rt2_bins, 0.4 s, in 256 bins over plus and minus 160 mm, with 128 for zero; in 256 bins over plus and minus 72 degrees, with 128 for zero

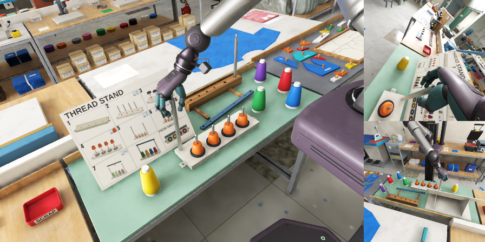R 476 312 219, 0 -1 -100, 10 100 -1, 29, tips 15 25 124, 24 69 125, 7 69 125, -10 40 66, -21 39 60. Base. Camera -110 528 690, 71 -29 -64, -46 -88 -11

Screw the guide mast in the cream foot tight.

0 128 127 129 128 128 207 178 128 128 128 128 128 128 128 128 128 128 128 128 128 128 128 128 128 128
